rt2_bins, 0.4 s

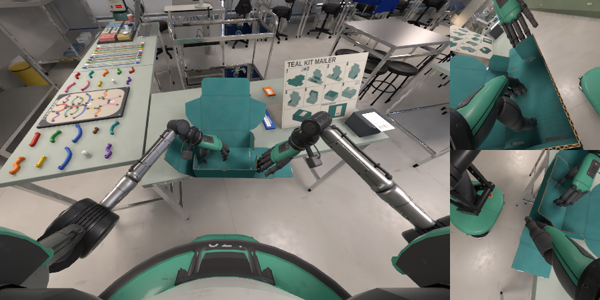R 373 -225 845, -11 -42 -90, 18 88 -43, 28, tips 55 104 74, 26 141 100, 5 152 104, -19 146 97, -40 123 86. L 450 42 798, -4 -2 -100, -19 98 -1, 62, tips 15 -8 124, 21 -85 125, 4 -86 125, -13 -86 122, -28 -88 109. Base. Head 0 50. Camera 107 0 1343, 59 0 -81, 0 -100 0

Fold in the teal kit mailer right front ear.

0 141 161 134 115 155 168 174 128 128 128 128 128 129 128 129 127 129 128 128 128 128 128 128 128 128 128 128 128 86 128 128 128 128 128 128 128 128 128 128 128 128 128 128 128 128 128 128 128 128
